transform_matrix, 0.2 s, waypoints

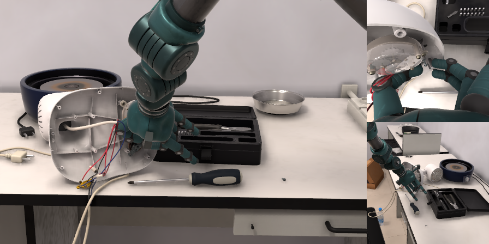R 560 471 72, 65 13 -75, 4 -99 -14, 14, tips 0 -18 128, 35 103 129, 12 14 130, -12 14 131, -35 103 129. Camera -571 403 510, 94 -1 -33, 0 -100 2
matrix: 0.763 0.037 0.646 0.560 -0.061 -0.990 0.128 0.471 0.644 -0.137 -0.753 0.072; gripper: 0.014; thumb: 0.000 -0.018 0.128; index: 0.035 0.103 0.129; middle: 0.012 0.014 0.130; ring: -0.012 0.014 0.131; little: -0.035 0.103 0.129

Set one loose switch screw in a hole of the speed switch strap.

matrix: 0.737 0.057 0.673 0.552 0.010 -0.997 0.073 0.467 0.675 -0.048 -0.736 0.072; gripper: 0.017; thumb: 0.000 -0.020 0.129; middle: 0.012 0.016 0.131; ring: -0.012 0.015 0.131; little: -0.035 0.102 0.129
